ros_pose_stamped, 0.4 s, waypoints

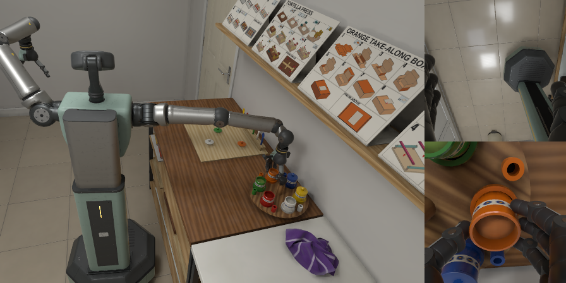R -103 -889 85, 2 1 -100, 98 18 2, 51, tips 0 -35 145, 23 25 147, 0 33 147, -23 22 147. L 490 413 319, 0 0 -100, 0 -100 0, 126, tips 0 76 145, 23 -74 147, 0 -74 147, -23 -74 147. Base. Camera -1219 -258 1104, 79 -19 -58, -15 -98 12
right_pose: {position: {x: -0.1026, y: -0.8890, z: 0.0850}, orientation: {x: 0.641, y: 0.767, z: 0.008, w: 0.005}}
right_gripper: {position: 0.0511}
right_thumb: {thumb_x: 0.0000, thumb_y: -0.0355, thumb_z: 0.1449}
right_index: {index_x: 0.0230, index_y: 0.0252, index_z: 0.1467}
right_middle: {middle_x: 0.0000, middle_y: 0.0333, middle_z: 0.1469}
right_ring: {ring_x: -0.0230, ring_y: 0.0215, ring_z: 0.1469}
left_pose: {position: {x: 0.4898, y: 0.4129, z: 0.3190}, orientation: {x: 1.000, y: 0.000, z: -0.001, w: 0.000}}
left_gripper: {position: 0.1261}
left_thumb: {thumb_x: 0.0000, thumb_y: 0.0757, thumb_z: 0.1449}
left_index: {index_x: 0.0230, index_y: -0.0741, index_z: 0.1465}
left_middle: {middle_x: 0.0000, middle_y: -0.0741, middle_z: 0.1465}
left_ring: {ring_x: -0.0230, ring_y: -0.0741, ring_z: 0.1465}
base: {forward: 0.0000, left: 0.0000, turn_left: 0.000}

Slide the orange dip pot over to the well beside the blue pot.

right_pose: {position: {x: -0.1027, y: -0.8908, z: 0.1094}, orientation: {x: 0.640, y: 0.768, z: 0.006, w: 0.005}}
right_gripper: {position: 0.0632}
right_thumb: {thumb_x: 0.0000, thumb_y: -0.0428, thumb_z: 0.1446}
right_index: {index_x: 0.0230, index_y: 0.0353, index_z: 0.1463}
right_middle: {middle_x: 0.0000, middle_y: 0.0404, middle_z: 0.1464}
right_ring: {ring_x: -0.0230, ring_y: 0.0315, ring_z: 0.1463}
left_pose: {position: {x: 0.4897, y: 0.4124, z: 0.3192}, orientation: {x: 1.000, y: 0.000, z: 0.000, w: 0.000}}
